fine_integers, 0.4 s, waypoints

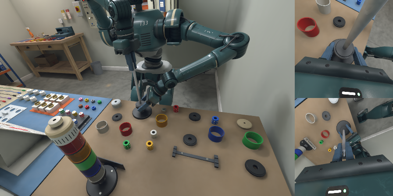R 390 102 272, 0 1 -100, -99 17 0, 11. L 390 104 51, 23 -70 -67, -95 -31 0, 55. Base. Camera 857 391 500, -71 -37 -60, -37 92 -13
38971,10223,27170,-20197,23978,168,1090,38990,10408,5083,20316,-14705,8941,5549,0,0,0

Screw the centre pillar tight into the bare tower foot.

38867,10307,26870,-20337,23957,241,2590,39096,10281,5128,20329,-14687,9021,4558,-20,1,0
